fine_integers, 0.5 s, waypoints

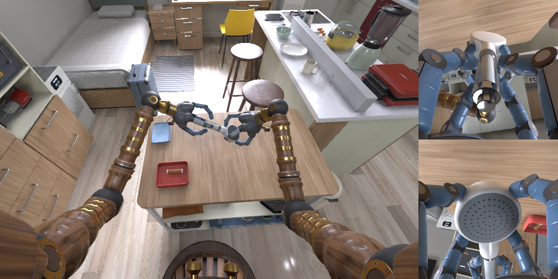R 721 -101 117, 17 58 -79, -75 59 28, 87, tips 0 -54 178, 55 -3 178, 2 52 177, -52 0 177. L 707 30 203, 11 -81 -58, 80 42 -44, 48, tips 0 34 178, 34 -1 178, -2 -34 178, -34 1 178. Base. Head 2 53. Camera 112 2 860, 60 2 -80, 3 -100 0
72090,-10093,11676,-10499,24258,6921,8686,0,-5442,17834,5495,-257,17808,234,5204,17716,-5162,-19,17739,70687,3044,20297,10220,21922,-10578,4809,0,3351,17797,3384,-110,17804,-201,-3418,17795,-3407,142,17834,0,0,0,305,9188

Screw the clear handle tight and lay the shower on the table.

72123,-10064,11711,-10355,24245,7001,7213,-100,-2915,17022,1763,47,16396,178,1315,16017,-1275,-21,16132,69805,8722,24220,10390,21990,-10013,5086,0,3464,17875,3500,-91,17826,-19,-3521,17860,-3496,56,17878,10,0,0,306,9163
